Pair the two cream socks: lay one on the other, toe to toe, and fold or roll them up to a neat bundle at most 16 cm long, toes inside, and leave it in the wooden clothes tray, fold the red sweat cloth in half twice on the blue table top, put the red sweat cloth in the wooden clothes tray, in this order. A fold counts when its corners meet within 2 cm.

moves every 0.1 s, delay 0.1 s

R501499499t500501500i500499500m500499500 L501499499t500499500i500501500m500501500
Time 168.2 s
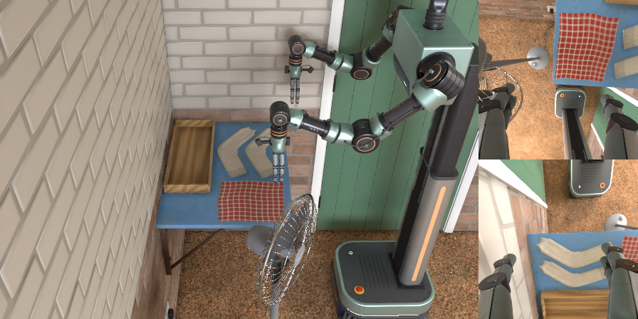C538 R564803758500600500500500400126t500425646i512574647m488574647e639772761 L537800621500600500500500600126t500575645i512426647m488426647e613763618

R500499498499502501500t500509500i500491500m500491500 L501499500500501500500t500491500i500509500m500509500
R498499497498505503500t500512500i500488500m500488500 L501500502500503500500t500488500i500512500m500512500
R495500494498511504500t500511500i500489500m500489500 L500501506500506499500t500489500i500511500m500511500
R492501490497517504500t500508499i500490499m500490499 L499502509500509499500t500492500i500511500m500511500
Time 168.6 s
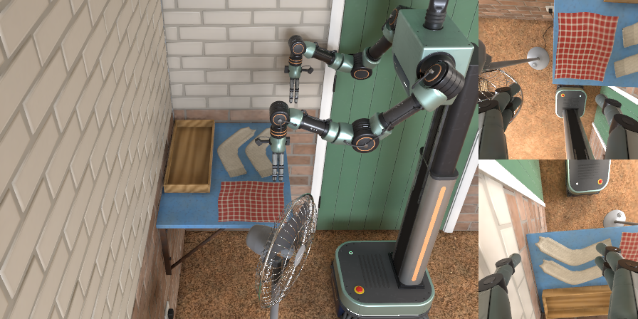C538 R563803757497600498495498400112t500435646i512564647m488564647e639772761 L536800621500600500503500600112t500565646i512436647m488436647e613763618

R487501486497523503500t500507500i500489500m500489500 L498503511500512499500t500493500i500511500m500511500
R484502484497528502500t500506500i500489500m500489500 L498503513501515499500t500494500i500511500m500511500
R482502482497530501500t500506500i500488500m500488500 L498503515501516499500t500494500i500511500m500511500
R482502481498531499500t500507500i500489500m500489500 L498504515501517499500t500494500i500511500m500511500
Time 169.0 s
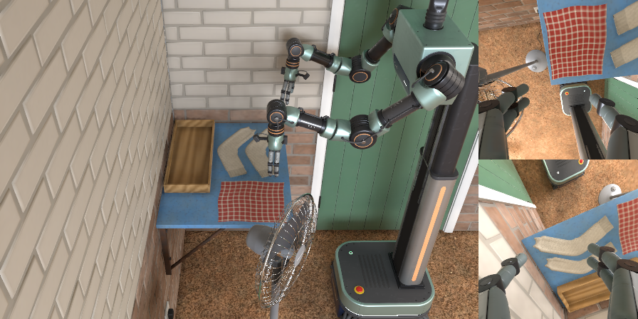C538 R556804752493600496460493409091t500443646i512551647m488551647e637773756 L535802627502600500522499598091t500557646i512449647m488449647e612761621

R482502482499531498500t500508500i500489500m500489500 L498504516501517499500t500493500i500511500m500511500
R482502482499531497500t500508500i500488500m500488500 L498504515501517499500t500492500i500511500m500511500
R482501481499532497500t500509500i500488500m500488500 L498504516501517499500t500491500i500512500m500512500
R482501481499532498500t500509500i500488500m500488500 L498504516501517499500t500491500i500512500m500512500
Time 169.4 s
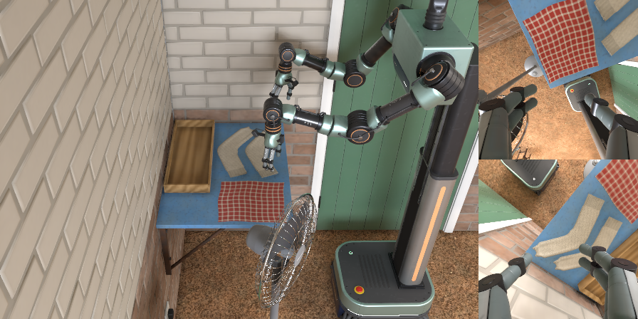C538 R548806744495600496423494436069t500452646i512538647m488538647e629772746 L534804634504600501546497589070t500549646i512461647m488461647e610759625

R482502482500531498500t500509500i500495500m500495500 L498504515501516500500t500491500i500511500m500511500
R483502483500531498500t500510500i500494500m500494500 L498504515502516500500t500491500i500506500m500506500
R482502482500532498500t500512500 L498504516502517499500t500489500i500504500m500504500
R482502481500532498500t500508500i500499500m500499500 L498503516502517499500t500488500
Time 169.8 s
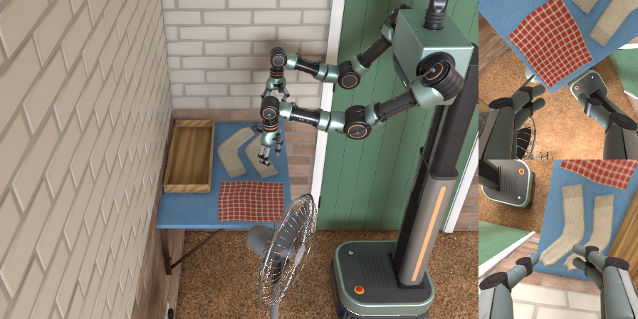C538 R540807737497600498402497478049t500463646i512529647m488529647e620769737 L532806641506600501566495575048t500538646i512472647m488472647e608756628

R482502481500531499500t500507498i500492498m500492498 L498504516502516500500t500496499i500505499m500505499
R483502482500530499500t500504500i500499500m500499500 L498504515502516500500t500490497i500509498m500509498
R483501484501529499500t500506499i500495499m500495499 L499503514501516499500t500497500i500500499m500500499
R486501486501526499500t500512497i500492498m500492498 L499502512501513500500i500497500m500497500
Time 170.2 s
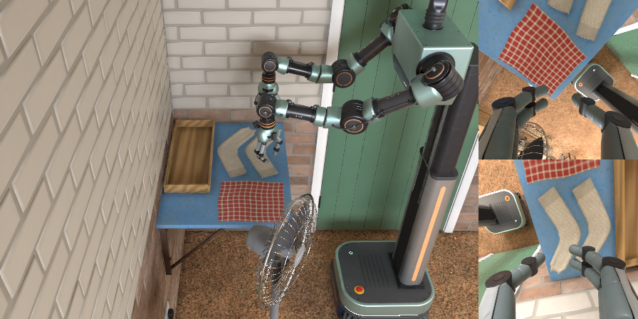C538 R532809729499600499403500523036t500472645i512524646m488524646e612763730 L531808648507600502582493556032t500527645i512478646m488478646e606752631

R490501489500520500500t500501500i500502500m500502500 L499502510501510500500t500501501i500495501m500495501
R494500492500512500500t500497501i500504501m500504501 L500501506501507500500
R497499496500507500500 L502499503
hold
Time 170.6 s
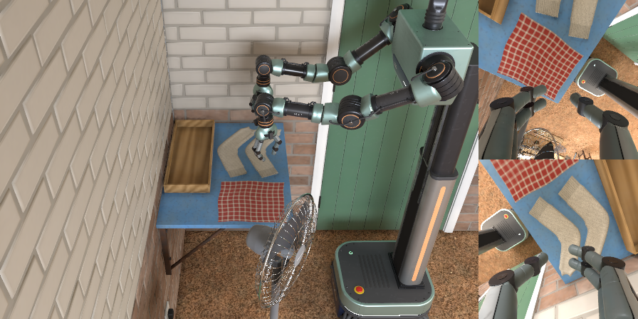C538 R527809725501600500412501547033t500475645i512524646m488524646e607758726 L530809651508600502589492545036t500527646i512474646m488474646e603748632

hold
hold
hold
R502498499
R503498499 L503498498
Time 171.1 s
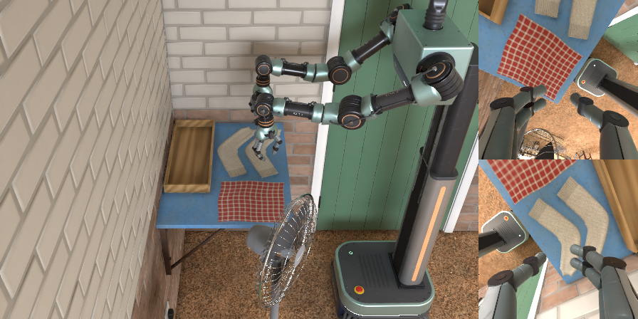C538 R527809725500600499413500549036t500473645i512526647m488526647e607758726 L530809652508600502589492545036t500527646i512474647m488474647e603748632

R503498499
hold
hold
hold
B503498498
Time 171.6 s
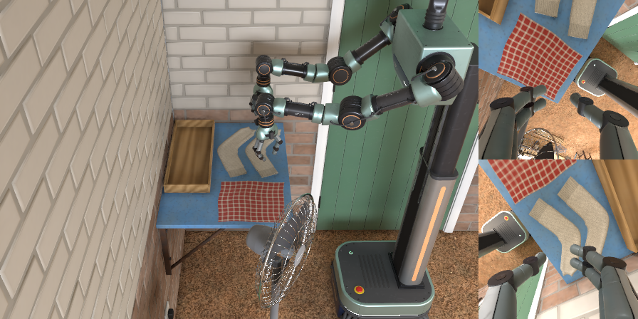C538 R527809725500600500413500549036t500473645i512526647m488526647e607758726 L530809651508600502589492545036t500527646i512474647m488474647e604749632

B512493491
B525486482
B536479473
B543475468
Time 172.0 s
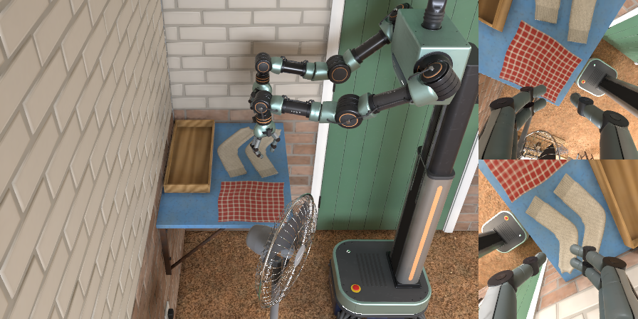C538 R525808730500600500414500551036t500473645i512526647m488526647e603758731 L526808657507600502590492542036t500527646i512474647m488474647e597748637

B546473466
R501499502500500500500 B545473466
B539476470
B528483478
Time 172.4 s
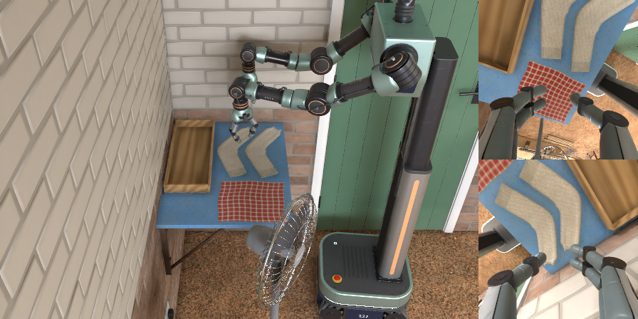C538 R511810759501600500419501559036t500473645i512526647m488526647e591758750 L504810686509600501594492533036t500527646i512474647m488474647e576748657

B516490487
hold
hold
hold
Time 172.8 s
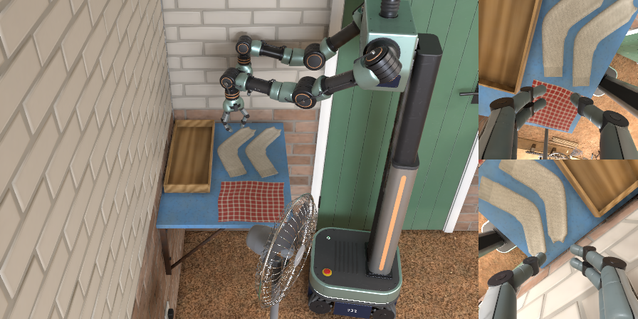C538 R508809772500600499422501563036t500473645i512526647m488526647e588759759 L498809700509600500595492529036t500527646i512474647m488474647e569750667

hold
hold
hold
hold
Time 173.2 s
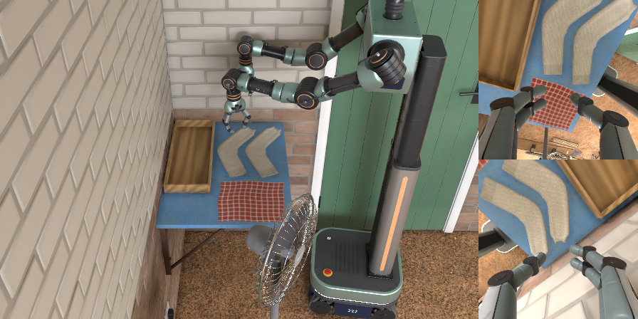C538 R508809770500600500422500563036t500473645i512526647m488526647e587758759 L499809697508600501595492529036t500527646i512474647m488474647e568748667

hold
hold
hold
R501500499 L502500499
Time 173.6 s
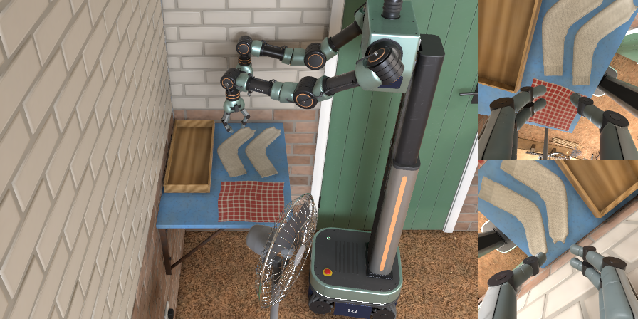C538 R508809771500600500422500563036t500473645i512526647m488526647e587758759 L499809698508600501595492529036t500527646i512474647m488474647e568749667

R500505500e497502501 L501505500e496501499
R500511500e497510501 L500511499e497509499
R501518500e498517501 L501517499e497516499
R502523499e498520500 L502522499e497518499
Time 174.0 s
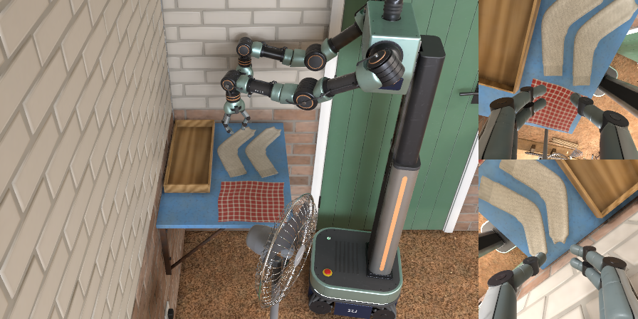C538 R508812771500600500422500563036t500473645i512526647m488526647e587760759 L499812698508600501595492529036t500527646i512474647m488474647e568751667

R502525499e499519500 L502525499e497517499
R502522499e498518500 L502523499e497517499
R502519499e498518501 L502520499e497517499
R501519499e498518501 L502519499e497518500
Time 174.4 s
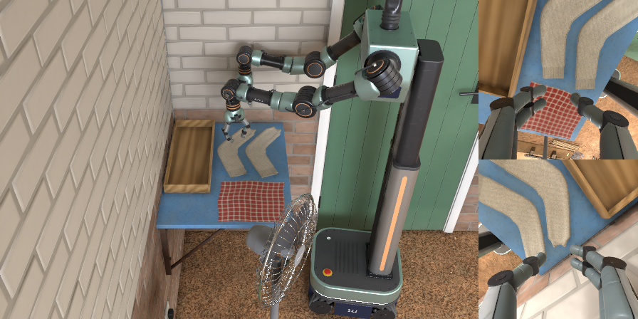C538 R508822771500600500422500563036t500473645i512526647m488526647e587769759 L499822698508600501595492529036t500527646i512474647m488474647e568760667

R501519500e497518501 L502519499e497518500
R501520500e498519501 L502520499e497518500
R501518499e498518501 L501519499e497517500
R502520499e498519500 L502520499e497518500
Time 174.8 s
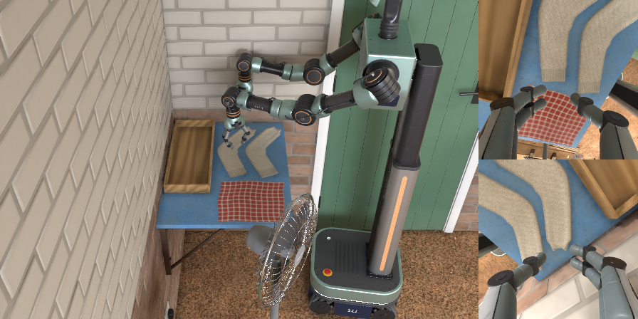C538 R508831771500600500422500563036t500473645i512526647m488526647e587778759 L499831698508600501595492529036t500527646i512474647m488474647e568769667

R502519499e498518500 L502518499e497517500
R502519500e498518501 L502518499e498518500
R501517500e497518501 L501518500e497517500
R501516499e497518501 L502517499e498518500
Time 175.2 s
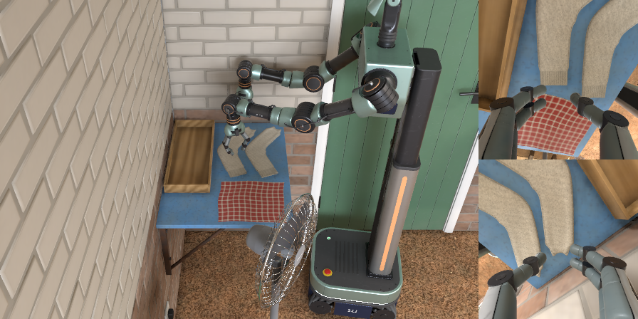C538 R508840771500600500422500563036t500473645i512526647m488526647e587787759 L499840698508600501595492529036t500527646i512474647m488474647e568777667

R501511499e497516500 L502511499e498517500
R501504499 L501504499
hold
hold
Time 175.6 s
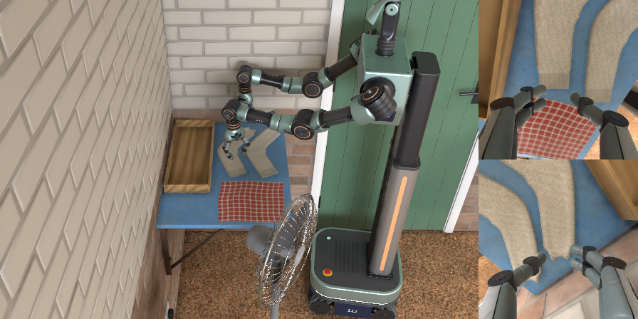C538 R508845771500600500422500563036t500473645i512526647m488526647e587794759 L499846698508600501595492529036t500527646i512474647m488474647e568785667

hold
L502500499
R501501500
R502505501 L502505498
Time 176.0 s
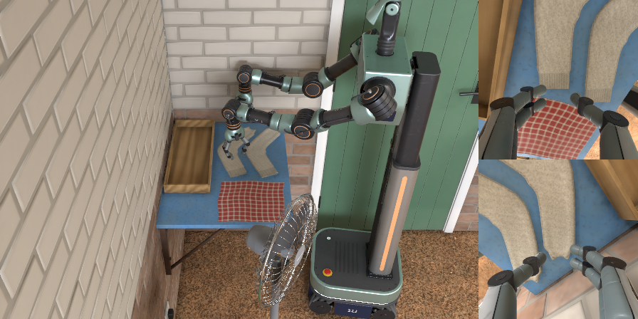C538 R508845771500600500422500563036t500473645i512526647m488526647e587794759 L499845698508600501595492529036t500527646i512474647m488474647e568784667

R504511503 L502511497501499500500
R507522506500499500500 L502521496502499502500
R508531508 L502530495502499505500
R508534508500499500500 L502533496502499506500
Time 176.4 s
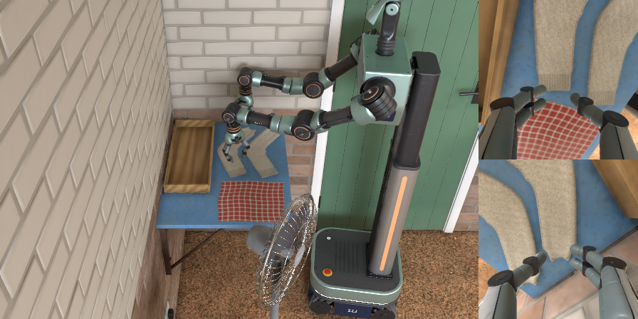C538 R509851772500600500422500562036t500473645i512526647m488526647e588795760 L499851697507600502595492530036t500527646i512474647m488474647e568786666

R506531506 L502530497502499505500
R504523503500499501500 L502523497502499504500
R502516500 L502517498501500504500
R501510499 L502511499501500503500
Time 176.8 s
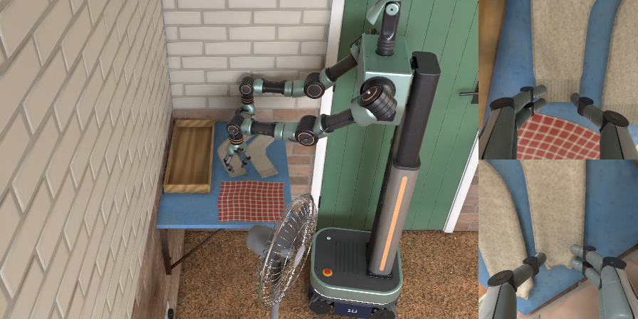C538 R511864775500600500421501561036t500473645i512526647m488526647e590796761 L499864696501600505595498531036t500527646i512474647m488474647e572791664

R501507499 L502507500
R501504500 L502504499499500501500
R501502500 L501502499498500500500
R502502500
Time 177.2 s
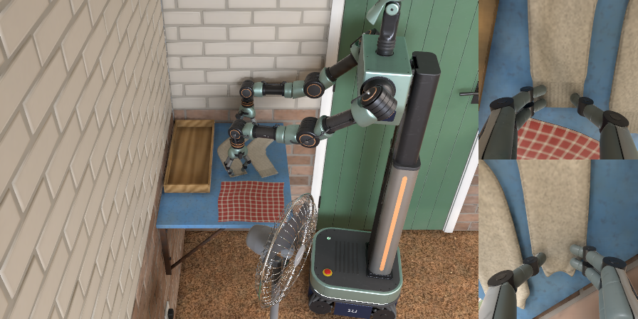C538 R511868775500600500421500561036t500473645i512526646m488526647e589796761 L499867696498600505595501531036t500527645i512474647m488474646e573792664

hold
hold
hold
hold
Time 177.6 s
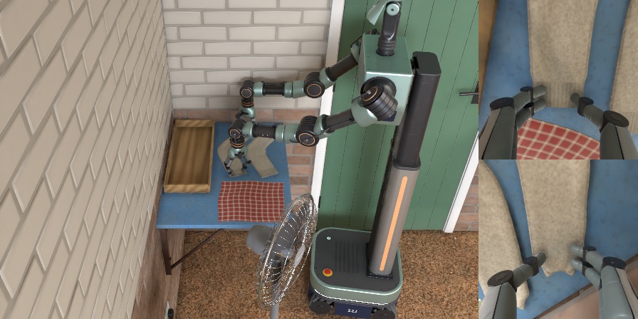C538 R511868775499600500421500561036t500473645i512526646m488526646e589796762 L499868696498600504595501531036t500527645i512474647m488474646e572791664

hold
Rm500501500
Rt500505500i500496500m500496500 Lt500495500i500505500m500504500
L502502499
Ri500495500m500496500 Lt500495500i500505500m500504500
Rt500505500i500496500m500496500 L502502499t500495500i500505500m500504500
Rt500505500i500496500m500496500 Lt500495500i500505500m500504500
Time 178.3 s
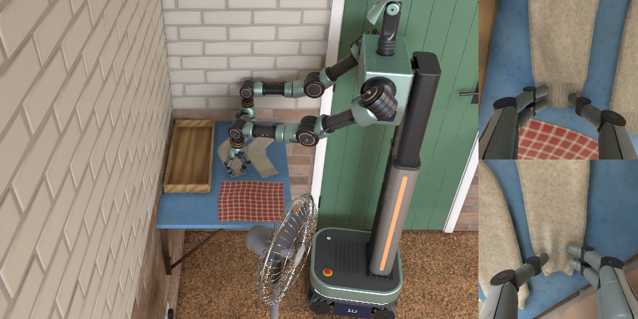C538 R511868775499600500421500561029t500477645i512522646m488522646e589796762 L499868696498600504595501531028t500523645i512478647m488477646e572791664

Ri500496500m500496500 Li500505500m500504500
Rt500504500i500496500m500496500 Lt500496500i500505500m500504500
Rt500504500i500496500m500496500 Lt500496500i500505500m500504500
Rt500504500i500496500m500496500 Lt500496500i500505500
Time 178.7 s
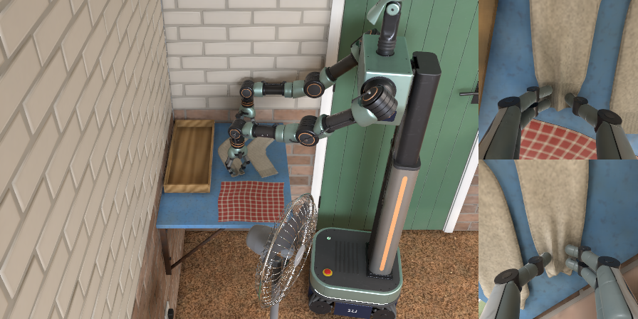C538 R511868775500600500421500561020t500482645i512518646m488518646e589796762 L499868696498600504595501531018t500518645i512484647m488482646e572791664

Rt500504500i500496500m500496500 Lt500496501i500505500m500503501
Rt500504500i500496500m500496500 Lt500496501i500505500m500503501
Rt500504500i500496500m500496500 Lt500496500i500505500m500504500
Rt500504501i500496501m500496501 L502502499499500500500t500495500i500505500m500505500
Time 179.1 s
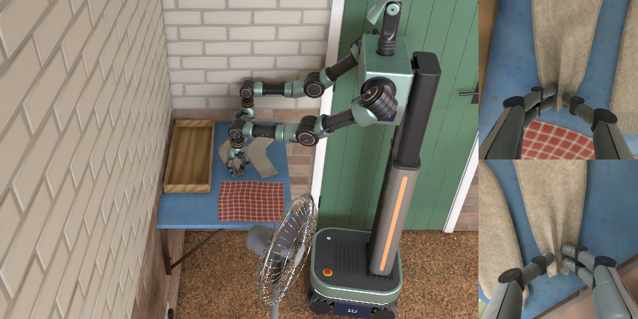C538 R511868775500600500421500561011t500486645i512514646m488514646e589796762 L499868696498600504595501531009t500513646i512489647m488485646e572791664

Rt500504501i500496501m500496501 Lt500495500i500505500m500505500
Rt500504500i500496500m500496500 L502502499500500500500t500495500i500505500m500504500
Rt500505500i500494500m500495500 Lt500495500i500506500m500505500
Rt500506500i500494500m500494500 Lt500499500i500507499m500505500
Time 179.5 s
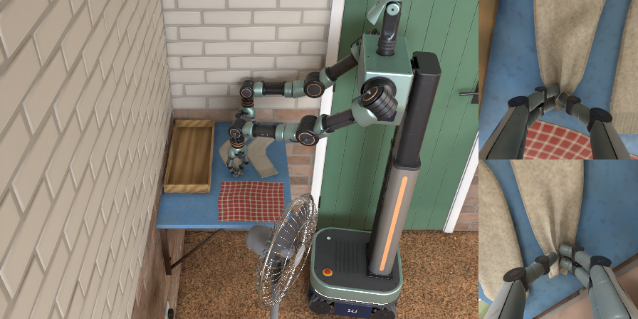C538 R511868775499600500421500561003t500490646i512510647m488510647e589796762 L499868696497600504595501531000t500509646i512493647m488490647e572791664

Rt500503500i500494500 L502503498m500505500
Rt500500499i500493499m500493499 Li500503498m500506499
R502503499t500502499i500495499m500495499 Lm500507499
Rt500508497i500495497m500495497
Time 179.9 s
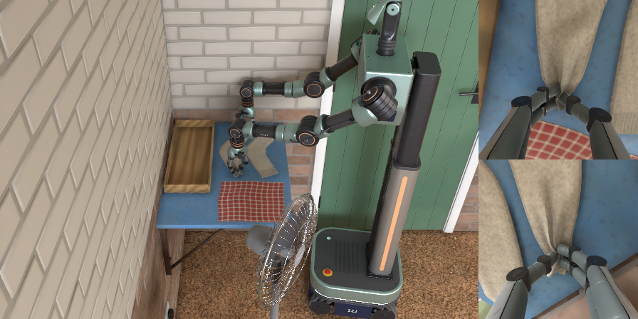C538 R511867775499600500421500561000t500491647i512506648m488507648e589796762 L498867696497600504595502531000t500510646i512495648m488493647e572791664

Rt500513495i500493496m500493496 Lt500496498i500505498m500503498
Rt500515493i500491495m500490495 Lt500492496i500508497m500505497
Rt500514494m500490496 Lt500488495i500511496m500508496
Lt500488494i500511495
hold
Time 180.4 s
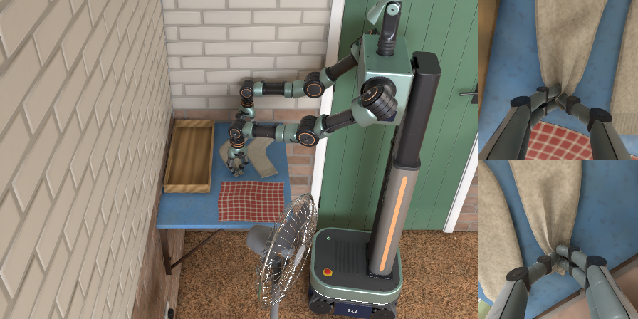C538 R511868775499600500421500561000t500493646i512505647m488506647e589796762 L498868696497600504595501531000t500508645i512495647m488494647e572791664

hold
Lt500488495
R502501499 L502501499
R502497499 L502497499502500498500
R501490499 L502489499504500497500
R501479499 L501479499505500497500
R502473498 L502474500506500498500
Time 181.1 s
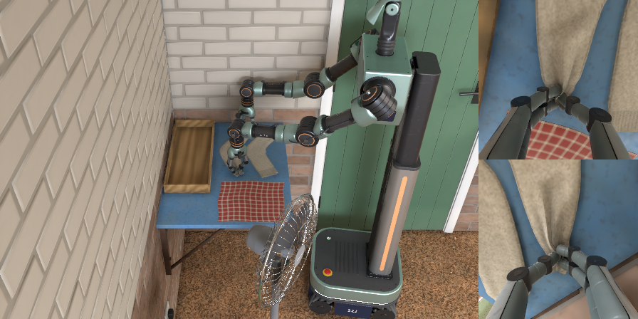C538 R511866775500600500421500561000t500493646i512506647m488506647e589796761 L499866696500600506595498531000t500508646i512496647m488494647e572792663

R504474498 L505474500508500500500
R505477500 L508478499512499502500
R507482501500499500500 L510482499516499504500
R508486502 L511486498517499506500
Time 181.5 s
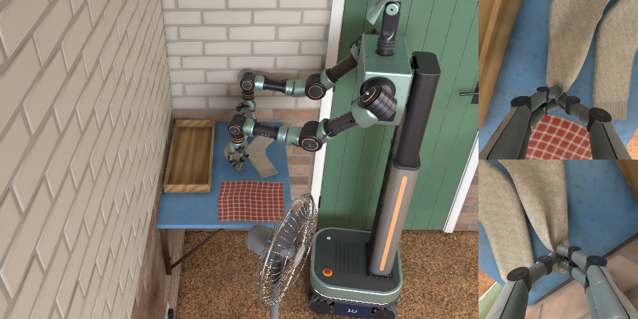C538 R512856775500600500421500561000t500493646i512506647m488506647e591798761 L500856697500598519595494531000t500508646i512496647m488494647e576797661

R509487502500499499500 L512487499518499507500
R509487503 L513487499519499508500
R510487502 L513487499518498509500
R510487502501499500500 L513488499516498510500
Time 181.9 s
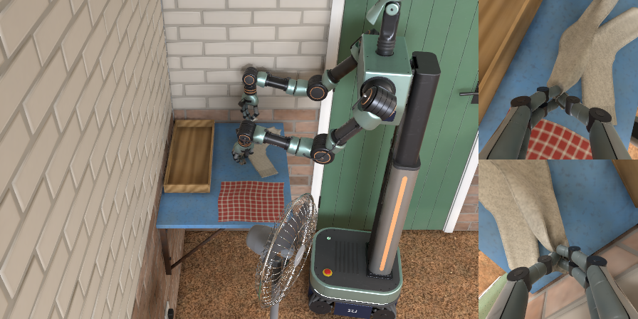C538 R515850776500600500420500560000t500493646i512506647m488506647e593800762 L504850697489589544595496531000t500508646i512496647m488494647e588808654

R509487502 L513488500516498510500
R509488502500499500500 L513489500515498511500
R511489502 L513490499513497511500
R513494501 L515494499511497510500
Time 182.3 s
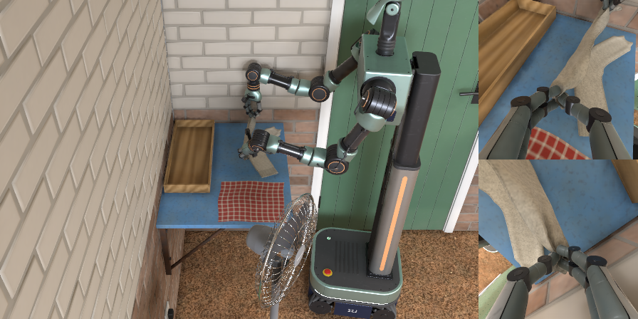C538 R519845777500600500419500559000t500493646i512506647m488506647e596802763 L509844698475574562594503534000t500508646i512496647m488494647e601815647

R518501500500499499500 L520502498508498508500
R523510498 L525511497504498506500
R527518497 L528517497
R529522496 L529522497500499502500
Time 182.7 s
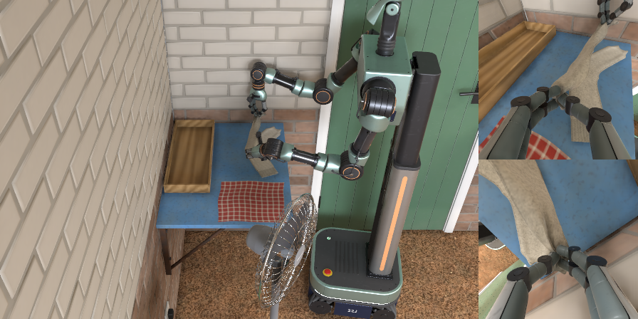C538 R526846777501600500419501558000t500493646i512506647m488506647e602806763 L517845697464563569592510538000t500508646i512496647m488494647e616819644

R527523496 L527523496499500501500
R525524496 L526525496
R522524496 L522524497
R518523497 L518523497
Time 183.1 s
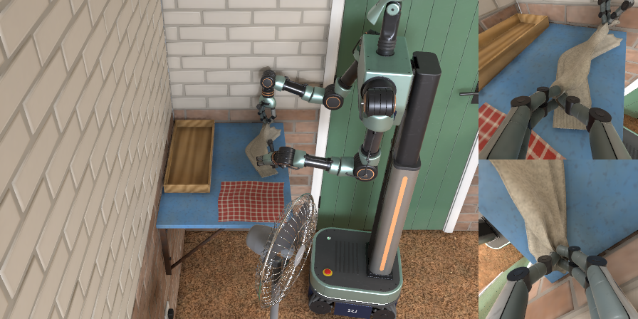C538 R537856775501600500419500558000t500493646i512506647m488506647e614813762 L528855695463563568591512539000t500508646i512496647m488494647e629820643

R513520498 L513520498499500500500
R509516499 L509516499
R504511499 L504511500498500499500
R501506499 L501506500
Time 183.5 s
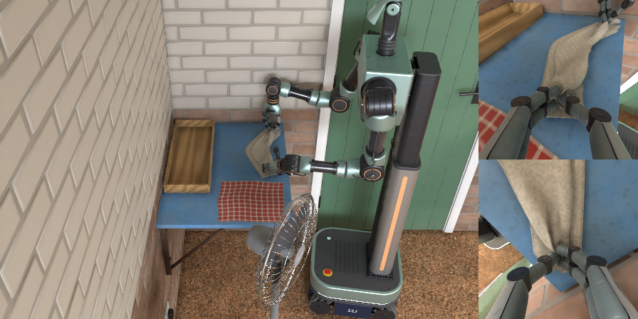C538 R543865775501600500419501558000t500493646i512506647m488506647e620816761 L534864695463564568591512539000t500508646i512496647m488494647e634819643

hold
L501499499
hold
hold
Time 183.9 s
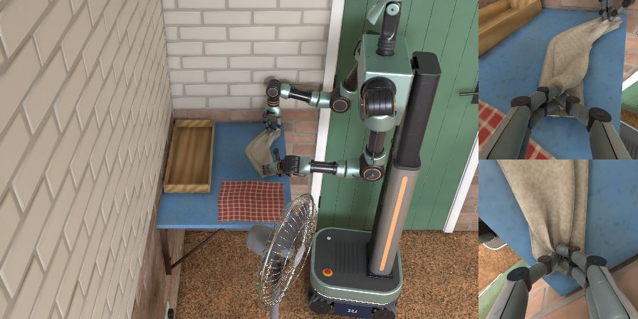C538 R543866774501600500419501558000t500493646i512505647m488506647e620816760 L534865695464565567592512539000t500508646i512496647m488494647e634819643

hold
R501499500
L500499500
L499499501
hold
R500500500
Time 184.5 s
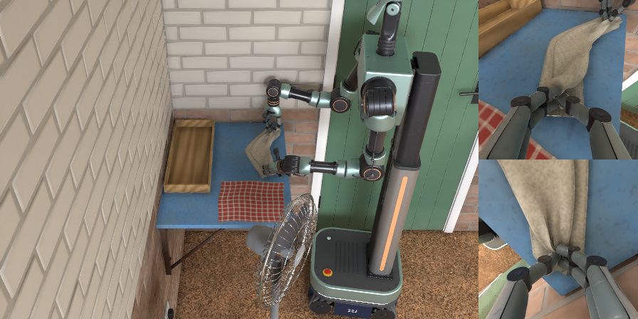C538 R543866774501600500419501558000t500493646i512505647m488506647e621816761 L534865695464565567592512539000t500508646i512496647m488494647e633819643

hold
hold
R501498499 L501499499
Rt500506496i500496497m500497497 L501498499t500494496i500505497m500503497
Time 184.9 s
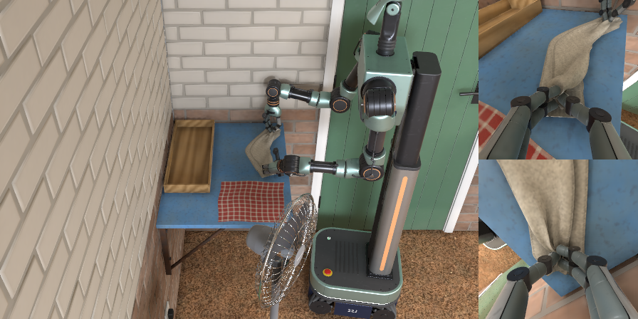C538 R543866775501600500419501558000t500493646i512505647m488506647e620816761 L534865695464565567592512539000t500508646i512496647m488494647e633819643

R501497500t500490499i500511500m500511500 L501497499501500500500t500506499i500492499m500492499
R501496500t500478500i500523500m500523500 L501496500t500517500i500481500m500482500
R501495500t500475500i500525500m500522500 L501496500501500500500t500519501i500479500m500480501
R501495499t500482500i500518500m500517500 L501495500m500485501
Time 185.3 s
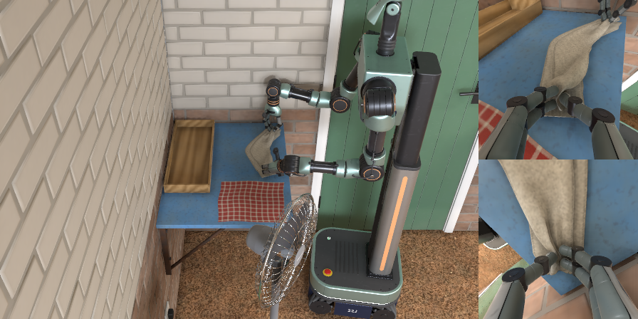C538 R543865775501600500419501558012t500485645i512514647m488514647e620816761 L534864695464565567592511539007t500513645i512490646m488488646e633819643

R501494500i500508500 L501494499501500500500m500493500
R500492500 L501491499t500502500i500497500
R500488500 L501485500501501499500
R501484499 L501478500
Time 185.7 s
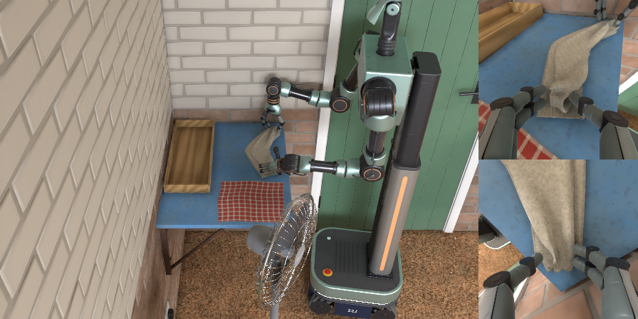C538 R543863775501600500419501558046t500468645i512530647m488530647e620815761 L534862695464564568592511539036t500527646i512474647m488474647e634819643

R500482497500496500500 L503474496500500499500
R498482494500490500500 L508474491498500499500
R494488490499482499500 L514480484495500497500
R491493486499475499500 L519487479493501495500
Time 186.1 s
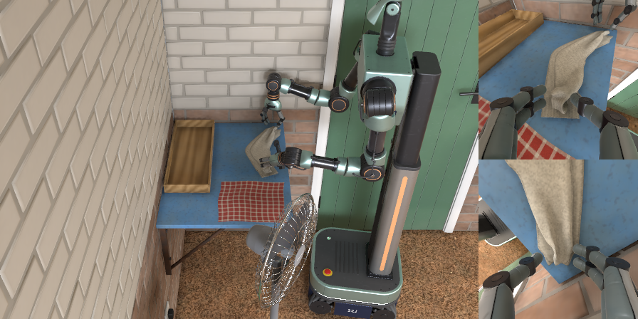C538 R542856774501600500415501552046t500467645i512531647m488531647e619815760 L535852693465565568592510538036t500527646i512474647m488474646e634819643

R491497484498471499500 L521492475491501495500
R490498483498469499500 L522494473490500495500
R490499484498469499500 L524494474490500494500
R490499484498469499500 L524494474490501494500
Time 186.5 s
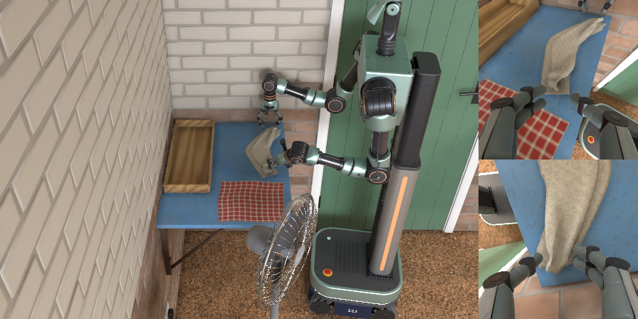C538 R538855767503600498401503514046t500467645i512531647m488531647e613813755 L544848683470575559593508537036t500527646i512474647m488474646e639819638

R490499483498468499500 L524494473490501494500
R490499483497468499500 L523494473490500495500
R490499483497469500500 L523495474490500495500
R490499483497468500500 L524494474490500494500
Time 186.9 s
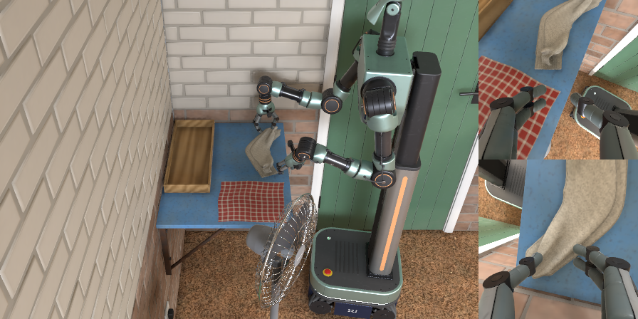C538 R533855760506600497405505468046t500467645i512531647m488531647e608811750 L554846671477585547593506535036t500527646i512474647m488474646e643819631

R490499483497468500500 L524494473490500494500
R489498484497468500500 L523494473490501494500
R489498483496468500500 L523495473490501494500
R490499484496469500500 L523495474490500494500
